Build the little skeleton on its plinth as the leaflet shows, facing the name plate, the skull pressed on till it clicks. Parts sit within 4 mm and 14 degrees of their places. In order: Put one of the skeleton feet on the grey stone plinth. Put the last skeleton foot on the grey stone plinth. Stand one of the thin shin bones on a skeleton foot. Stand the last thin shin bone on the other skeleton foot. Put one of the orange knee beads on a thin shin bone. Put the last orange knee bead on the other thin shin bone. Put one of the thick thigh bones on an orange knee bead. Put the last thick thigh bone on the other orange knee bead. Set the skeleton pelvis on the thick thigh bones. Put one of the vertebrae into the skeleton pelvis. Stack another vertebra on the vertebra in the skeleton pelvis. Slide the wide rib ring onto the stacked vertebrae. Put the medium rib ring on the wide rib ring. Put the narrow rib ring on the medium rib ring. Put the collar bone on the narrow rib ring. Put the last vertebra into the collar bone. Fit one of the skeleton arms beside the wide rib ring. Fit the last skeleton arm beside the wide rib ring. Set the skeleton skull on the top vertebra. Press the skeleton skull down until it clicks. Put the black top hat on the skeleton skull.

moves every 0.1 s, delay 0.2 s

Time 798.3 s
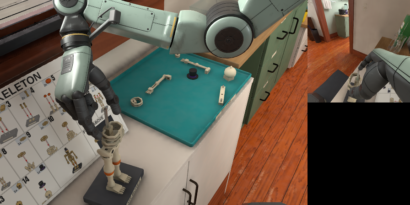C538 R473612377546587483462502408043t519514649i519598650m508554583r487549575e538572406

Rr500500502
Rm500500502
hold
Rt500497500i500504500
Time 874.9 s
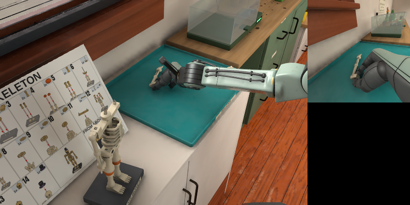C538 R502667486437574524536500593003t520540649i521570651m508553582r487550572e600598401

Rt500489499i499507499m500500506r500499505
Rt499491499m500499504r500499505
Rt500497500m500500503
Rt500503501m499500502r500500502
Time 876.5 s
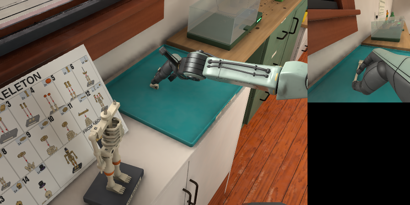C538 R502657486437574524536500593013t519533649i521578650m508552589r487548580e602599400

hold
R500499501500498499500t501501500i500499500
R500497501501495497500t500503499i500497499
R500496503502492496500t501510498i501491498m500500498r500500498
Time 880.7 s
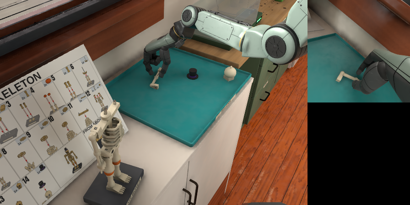C538 R501663499498600494409500541010t520535649i521576650m508553589r487548580e583591428

R500504500
hold
hold
hold
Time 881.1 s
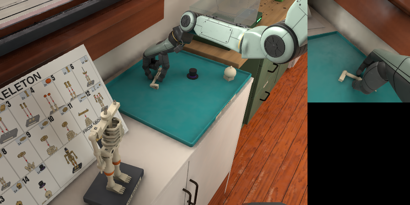C538 R500666499497600494409500542010t520535649i521576650m508553589r487548580e583591428

R500501500t500504500i500498500
Rt500506500i500496500
R500501500
R500502500t500505500i501496500
R500503500t500505500i501496500
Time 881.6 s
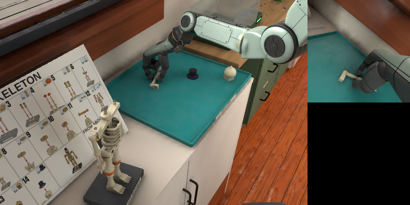C538 R500666499497600494409500542005t520539649i521574650m508552589r487548580e583591428

R500504500t500505500i501496500
Rt500506499i500496500
Rt499508499i500496500
Ri500496500
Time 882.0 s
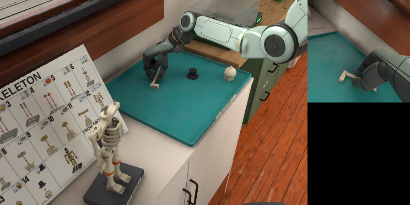C538 R501666499497600494409500542001t520541650i522569650m508552589r487548580e582591428

Rt499505498i500498499
Rt500508497i501495498m500500497r500500497
R500504500m500500496r500500496
R500498500t500509498i501494499
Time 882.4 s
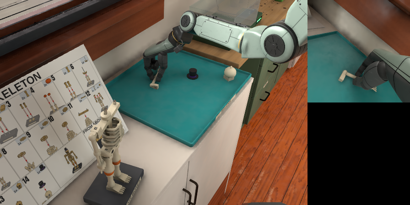C538 R500666499497600494409500542000t520543650i522568650m508552589r487548580e582591428

R500492500m500500496r500500497
R500484500i501493498m500500496r500500497
R500480499
R500483499m500500496r500501497
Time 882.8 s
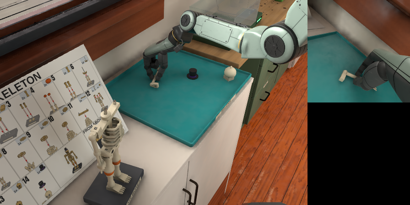C538 R500664499497600494409500541000t519545649i522568651m508553584r487549575e583591427

R500489500
R500495500
Rt501507498r500501498
hold
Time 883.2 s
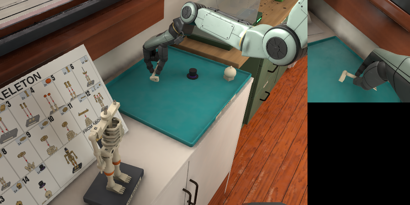C538 R500658499497600494409500542000t519544649i522568651m508553580r487549572e584592427

hold
R500497500501498499500
R500495499503496499500
R499494495506494498500
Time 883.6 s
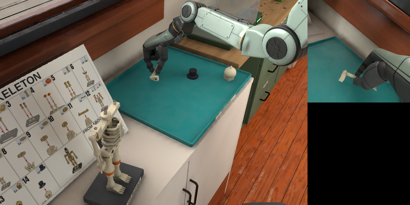C538 R501657499498600495409500540000t519544649i522568651m508553580r487550570e584591427

R499493492508492496500
R499490490510491495500
R499490487511489495500
R499491485511488494500
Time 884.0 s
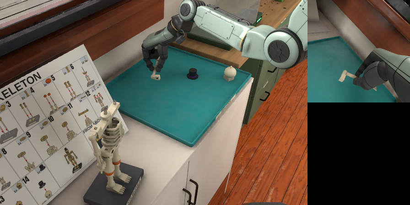C538 R500653497503600507405501530000t519544649i522568651m508553580r487550570e585593423

R498491485511487494500
R499493484511487494500
R499493484511488493500
R499493484510488493500
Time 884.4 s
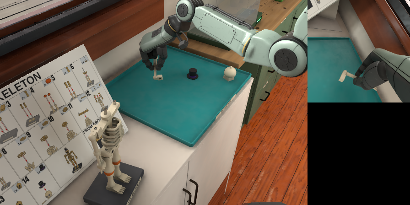C538 R500650491508596525401506511000t519544649i522568651m508553580r487550570e587595417

R498493484510488493500
R499494484510487492500
R499494483510487492500
R499494483510488492500
